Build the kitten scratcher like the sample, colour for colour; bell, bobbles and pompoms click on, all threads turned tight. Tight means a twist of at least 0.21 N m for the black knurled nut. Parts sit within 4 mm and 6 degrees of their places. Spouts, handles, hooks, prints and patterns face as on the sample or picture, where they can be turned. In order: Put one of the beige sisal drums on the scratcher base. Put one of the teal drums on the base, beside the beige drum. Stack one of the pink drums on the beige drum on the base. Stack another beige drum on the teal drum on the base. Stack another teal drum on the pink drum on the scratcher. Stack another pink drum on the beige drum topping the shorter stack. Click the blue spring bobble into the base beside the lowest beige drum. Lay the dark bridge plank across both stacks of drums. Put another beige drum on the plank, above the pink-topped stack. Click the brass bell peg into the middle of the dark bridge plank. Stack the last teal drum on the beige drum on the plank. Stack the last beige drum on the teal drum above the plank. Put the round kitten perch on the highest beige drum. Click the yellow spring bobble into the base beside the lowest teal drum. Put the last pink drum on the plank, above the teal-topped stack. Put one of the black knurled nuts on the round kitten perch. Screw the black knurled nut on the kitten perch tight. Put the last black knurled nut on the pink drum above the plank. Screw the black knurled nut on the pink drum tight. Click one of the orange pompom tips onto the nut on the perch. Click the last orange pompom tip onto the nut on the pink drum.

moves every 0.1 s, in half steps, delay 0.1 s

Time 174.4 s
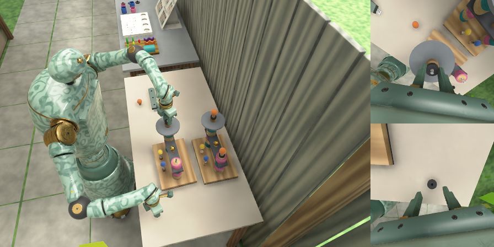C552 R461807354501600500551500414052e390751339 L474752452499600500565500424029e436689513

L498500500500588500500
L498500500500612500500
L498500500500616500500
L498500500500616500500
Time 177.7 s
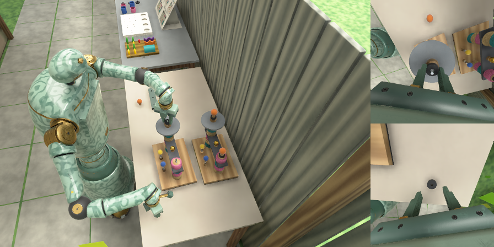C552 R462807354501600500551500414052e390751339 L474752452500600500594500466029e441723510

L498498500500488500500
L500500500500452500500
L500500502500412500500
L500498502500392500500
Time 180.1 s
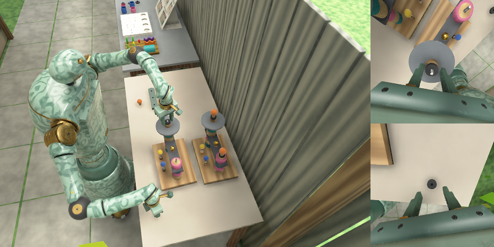C552 R461807354501600500551500414052e390752339 L474752452499600500427499432040e437691513

L498500500500388500500e500502502
L500502500500388500500e500500498
L500500500500386500500e498498502
L498498502500386500500e500498500
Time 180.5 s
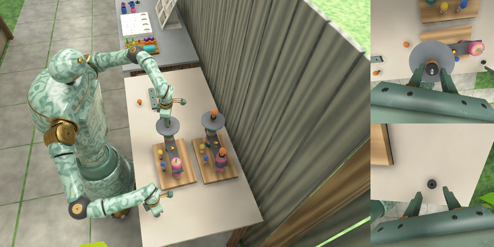C552 R462807354501600500551500414052e390751339 L474752452499600500500500400040e436691513

L498496502500396500480
L498500500500434500500
L500498498500484498500
L498498500500544500500
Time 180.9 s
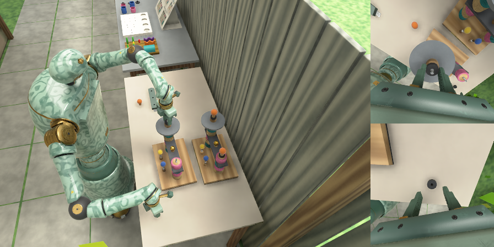C552 R462807354501600500551500414052e390752339 L474752452499600500564500423030e436689512

L498498500498590500500
L498498500498610500500
L498498500500614500500
L498498500500612500500
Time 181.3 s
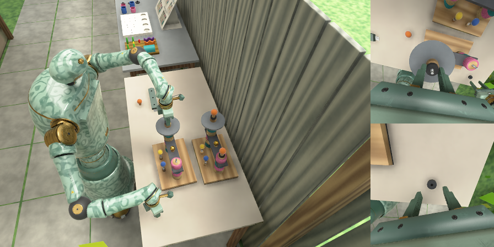C552 R462807354501600500551500414052e390752339 L474752452499600500517500401030e438694514

L498498500500614500500
L498498500500614500500
L498498500500612500500
L498498500500612500500
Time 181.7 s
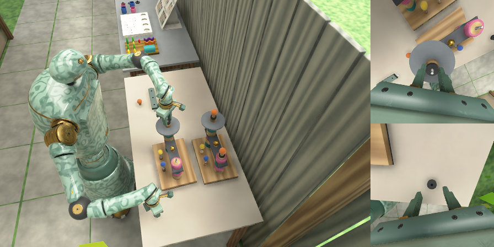C552 R462807354501600500551500414052e390752339 L474752452499600500440499420030e440701515

L498498500500612500500
L498498500500614500500
L498498500500614500500
L498498500500614500500
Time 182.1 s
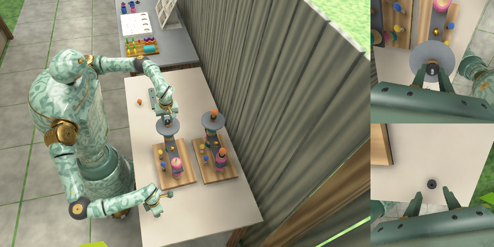C552 R462807354501600500551500414052e390752339 L474752452499600500401499490030e441708515

L498498500500612500500
L498498500500612500500
L498498500500612502500
L498498500500612502500
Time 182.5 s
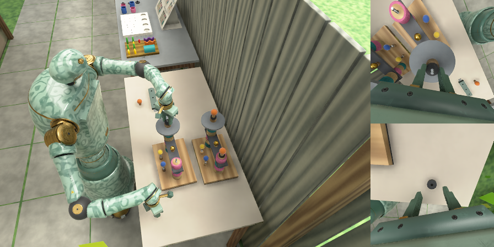C552 R462807354501600500551500414052e390752339 L474752452499600501425499566030e441715513

L498498500500614500500e498520492
L498498500500612500500e498508496
L498498500500612500500e500502500
L498498500500612500500e500498502
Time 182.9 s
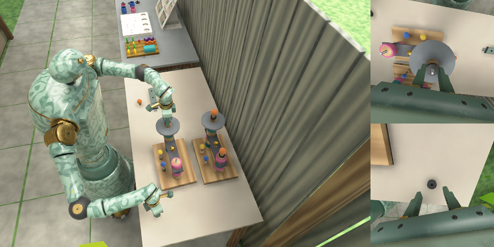C552 R462807354501600500551500414052e390751339 L474752452499600501496499600030e441719512

L498498500500612500500e500498502
L498498500500614500500e500498502
L498498500500614500500e500502502
L498498500500614500500e500504500
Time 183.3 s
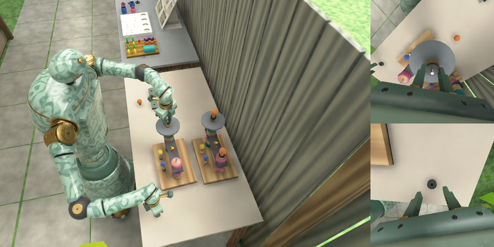C552 R462807354501600500551500414052e390752339 L474752452500600500570500571030e441719512

L498498500500614500500
L498498500500614500500
L498498500500608500500
L498498500500568500500
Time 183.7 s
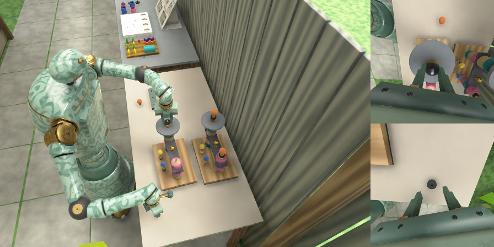C552 R462807354501600500551500414052e390752339 L474752452500600500600500497030e441722511

hold
hold
L498498500500500500500
L498498500500500500510
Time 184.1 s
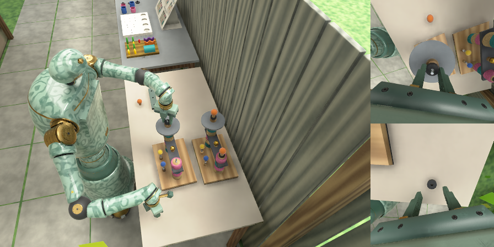C552 R462807354501600500551500414052e390751339 L474752452500600500595500467030e440724509

L498498500500498500500
L498498500500488500500
L500498502500452500500
L500498502500412500500
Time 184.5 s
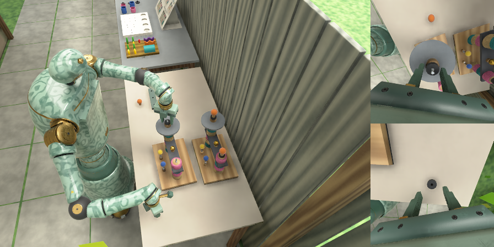C552 R462807354501600500551500414052e390752339 L474752451500600500597500474040e441723510

L500498502500392500500
L498498500500388500500
L498498500500388500500e501472512
L498498500500386498500
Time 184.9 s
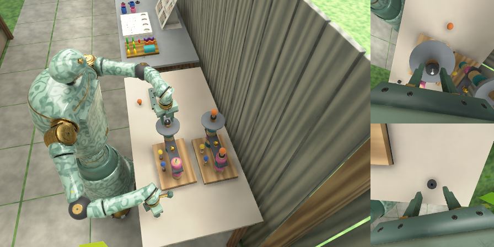C552 R462807354501600500551500414052e390752339 L474752452500600500587500549040e441717512

L500500500500388500500
L500498502500388500500
L498498502498388500500
L498498500500388500500
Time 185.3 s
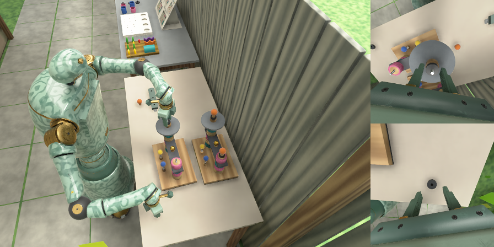C552 R462807354501600500551500414052e390752339 L474752452499600501524499597040e441711514

L498498500500388500500
L500498500500388500500
L498498500500388500500
L498498500500388500500
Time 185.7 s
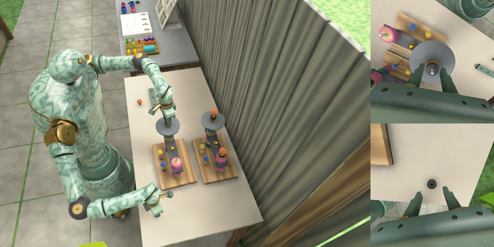C552 R462807354501600500551500414052e390752339 L474752452499600500446499584040e440704515

L498498500500388500500
L498498500500388500500
L500498500500388500500
L500498500500388500500e486462493
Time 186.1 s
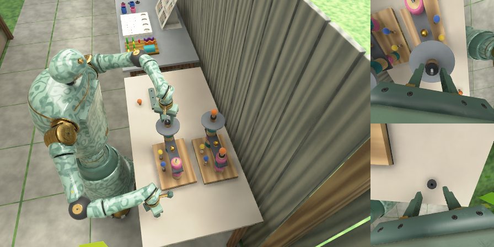C552 R462807354501600500551500414052e390752339 L474752452499600500402499518040e439697514

L498498500500386500500
L498498502500388500500e494482496
L498500502500388500500e500500504
L500500502500388500500e502504502
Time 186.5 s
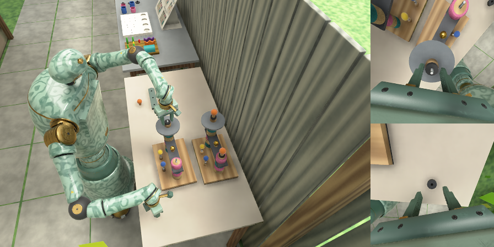C552 R461807354501600500551500414052e390752339 L474752452499600500420499440040e436691513

L500498500500386500500e498498502
L498498500500388500500e498496500
L498498500500386500500e498498504
L498500502500386500500e500498500
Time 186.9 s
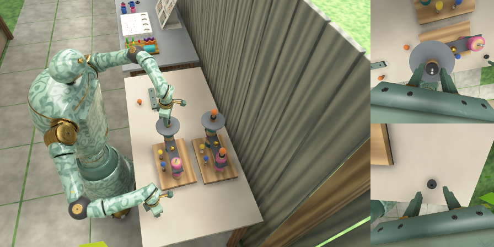C552 R461807354501600500551500414052e390751339 L474752452499600500489500401040e436691513

L500498502500388500500e498496502
L498498500500396500480e498498502
R498500500 L498500500500436500500
L500500500500484500500
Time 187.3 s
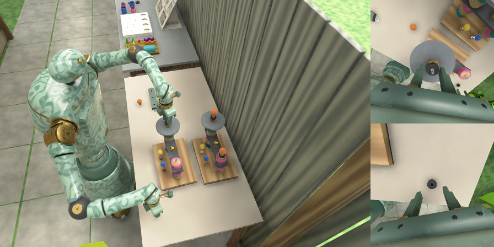C552 R461807354501600500551500414052e390752339 L474752452499600500561500421031e436690513

L498500502500544500500
L498500500500588500500
L498500500500610500500
L500500500500614500500
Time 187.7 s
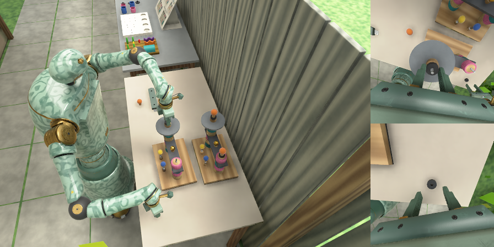C552 R462807354501600500551500414052e390752339 L474752452499600500527500404031e437693514

L500500500500616500500
L500500500500616500500
L498500500500614500500
L498500500500614500500
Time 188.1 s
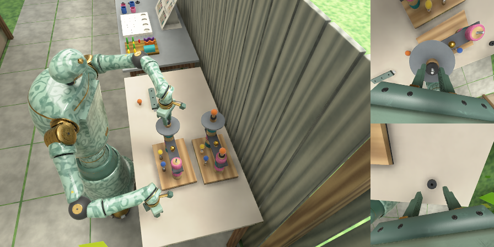C552 R461807354501600500551500414052e390752339 L474752452499600500447499415031e440700515

L498500500500614500500
L498500500500612500500
L498500500500612500500
L498500500500614500500
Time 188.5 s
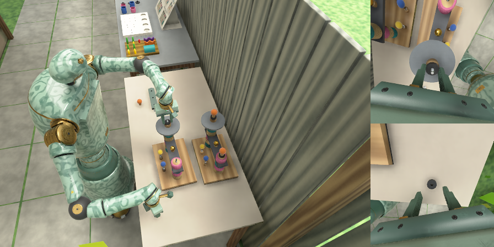C552 R462807354501600500551500414052e390752339 L474752452499600500402499481031e441707515

L498500500500614500500
L498500500500612500500
L498500500500612500500
L498500500500612500500
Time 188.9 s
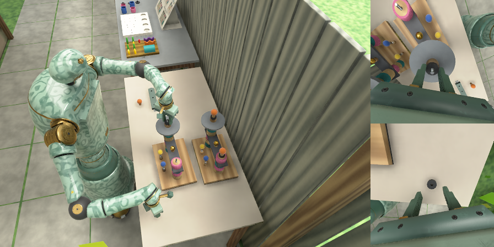C552 R462807354501600500551500414052e390752339 L475752452499600500419499559031e441714514

L496500500500614500500
L496500500500614500500e500512494
L496500500500614502500e500500498
L496500500500612500500e502496498
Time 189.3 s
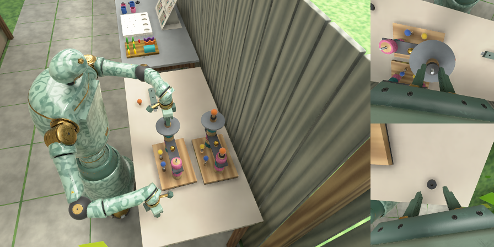C552 R462807354501600500551500414052e390752339 L475752452500600500488500599031e441719512

L496500502500614500500e502500500
L496500502500614500500e502498500
L496500502502612500500e500502500
L498500502502612500500e500502498
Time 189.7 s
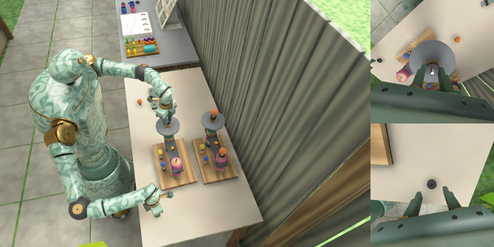C552 R462807354501600500551500414052e390752339 L475752452500600500565500576031e441719512

L498500502502614500500e500498500
L498498502502614500500
L498498502502612500500
L498498502500606500500
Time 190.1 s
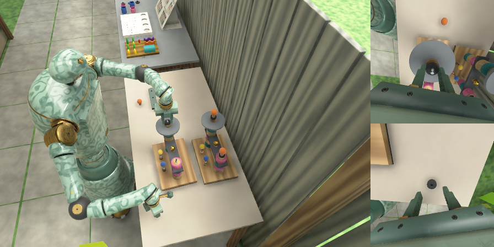C552 R462807354501600500551500414052e390752339 L474752452500600500600500505031e441720512

L498498502500568500500
L498498502500528500500
hold
hold
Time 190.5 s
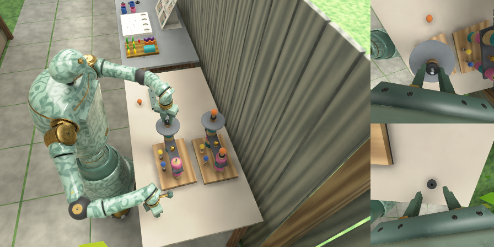C552 R462807354501600500551500414052e390752339 L474752452500600500593500464031e441724510

L498498502500496500510
L498498502500488500500
L498498502500450500500
L498500500500410500500
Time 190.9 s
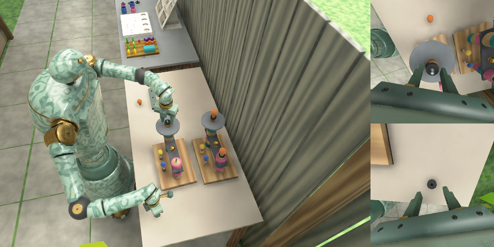C552 R462807354501600500551500414052e390752339 L474752452500600500596500471041e441723510

L500500500500392500500
L500498500500386500500
L498498502500388500500
L498498500500386498500
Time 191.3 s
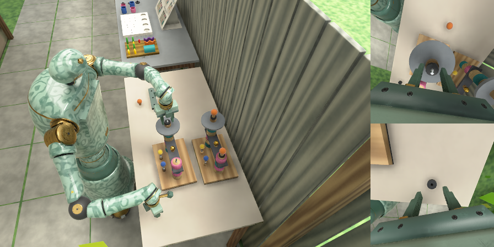C552 R462807354501600500551500414052e390752339 L474752452500600501589500547041e441717513

L498498500500386498500
L498498500498388500500
L500498502498390500500
L500498500500388500500
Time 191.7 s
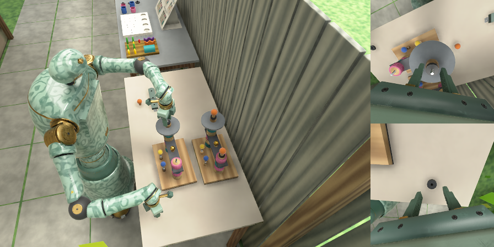C552 R461807354501600500551500414052e390752339 L474752452500600500526500596041e441709515

L498498500500386500500
L498498500500388500500
L498498502500388500500
L498498500500388500500
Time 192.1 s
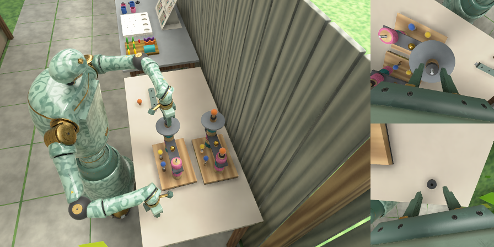C552 R461807354501600500551500414052e390752339 L474752452499600501447499585041e440703515

L498498500500388500500
L498498500498386500500
L498498500498386500500
L500498500500388500500
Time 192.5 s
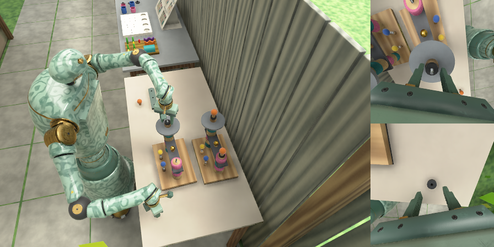C552 R461807354501600500551500414052e390752339 L474752452499600500402499519041e438696515

L500498500500388500500
L498498500500388500500e492480496
L498500502500388500500e498494500
L500500502500388500500e500500500
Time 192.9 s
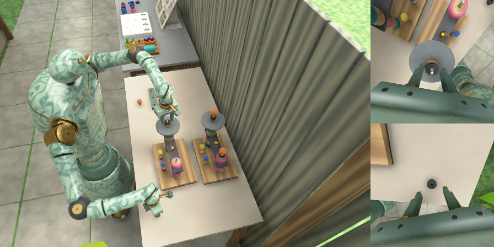C552 R461807354501600500551500414052e390751339 L474752452499600500419499441041e436691513

L500500502500388500500e500502504
L498498500500386500500e498496500
L498498500498386500500e498494502
L498498500498386500500e500498502
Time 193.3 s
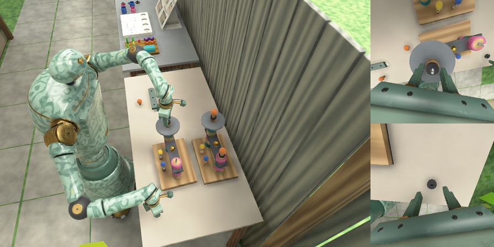C552 R461807354501600500551500414052e390751339 L474752452499600500487500401041e436690513

L500498500500386500500e500504504
L500500502500396500479
L500498500500436500500
L498498502500484500500
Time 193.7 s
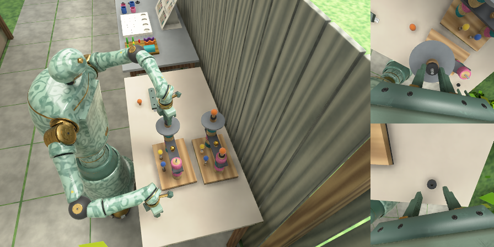C552 R462807354501600500551500414052e390751339 L474752452500600500560500420031e436690513

L498498502500542500500
L498500502500584500500
L498500502500604500500
L498498502500608500500
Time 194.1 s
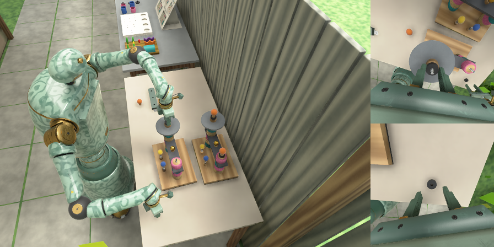C552 R462807354501600500551500414052e390751339 L474752452500600499528500404031e437692514

L498498502500608500500
L498498502500606500500
L498498502500606500500
L498498502500608500500
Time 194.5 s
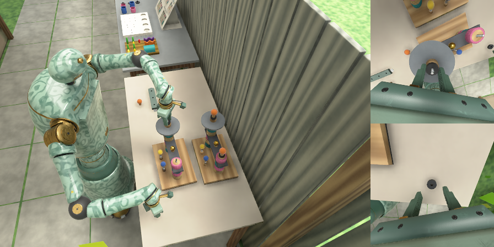C552 R462807354501600500551500414052e390751339 L474752452499600499452499412031e439699516

L496498502500606500500
L496498502500608500500
L496498502500608500500
L498498502500606500500
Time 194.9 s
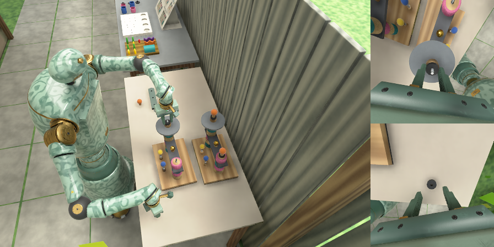C552 R462807354501600500551500414052e390751339 L474752452499600499404499471031e441706515

L498498502500606500500
L498498502500606500500
L498498502500608498500
L498498502500606498500
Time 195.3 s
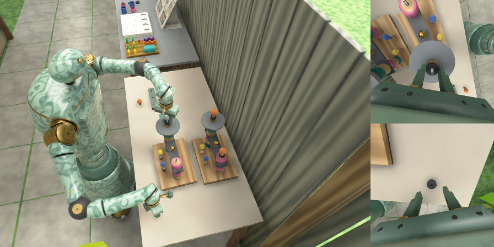C552 R462807354501600500551500414052e390751339 L474752452498600500412499547031e441712514

L498498502500606498500
L498498502500606500500
L498498502500608500500e500520494
L498498502500600498500e502508500
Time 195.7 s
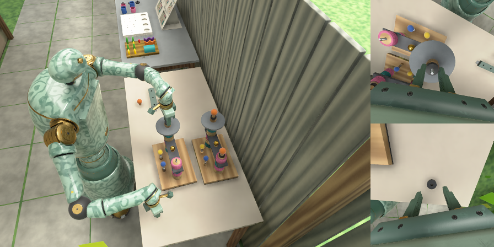C552 R462807354501600500551500414052e390751339 L474752452499600500469499595031e441718512

L498498502500566498500
hold
hold
hold
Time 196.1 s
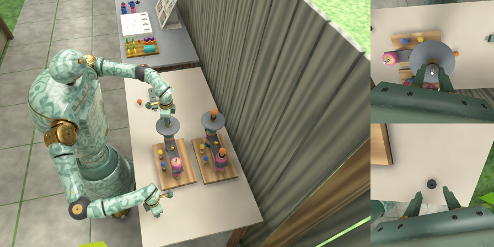C552 R462807354501600500551500414052e390752339 L474752452500600500506500600031e441719512

R498526502 L498498502500502500517
R498552504498500500500 L498498502500494500500
R500560502 L498498502500460500500
R500554502 L498500500500424500500
